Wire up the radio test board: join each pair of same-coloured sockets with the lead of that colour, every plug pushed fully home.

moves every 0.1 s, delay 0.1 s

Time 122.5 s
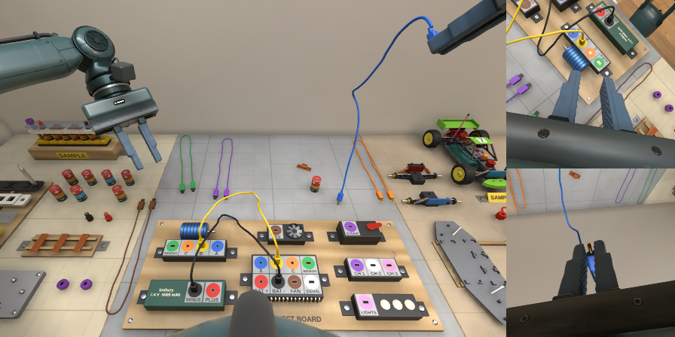C543 R564525339460576552411482458010e627519260 L452577335540576449421500439024e396529296 E500543

R506435501514489497500e493482504 L500500501
R502436507511491496500e485472513
R494445509507495497500e481471517
R488458509503498498500e480473517
R482476510501499499500e483480514
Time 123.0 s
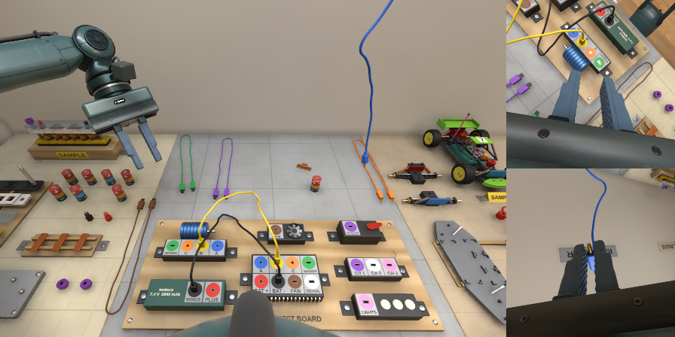C543 R566491338453564560420499439010e622509263 L453577335539576449421500439024e396529296 E500543

R477492510
R473500512
R469501514
R464501515
R461500516e479487516
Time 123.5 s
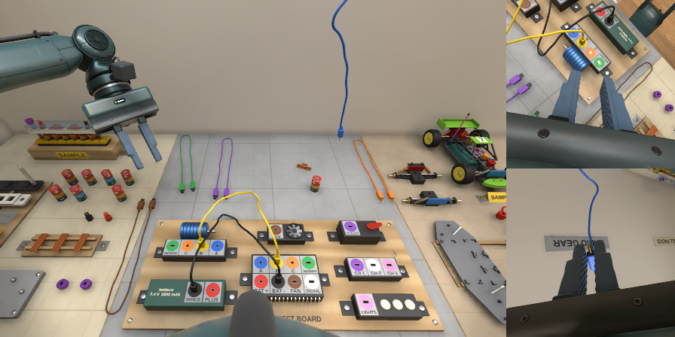C543 R552485344453565560421500439010e613501271 L453577335539576449421500439024e396529296 E500543

R462500516e478487514
R465500514e479489514 Le500496500
R470501512e481492513
R474500511e483493511
R479501509
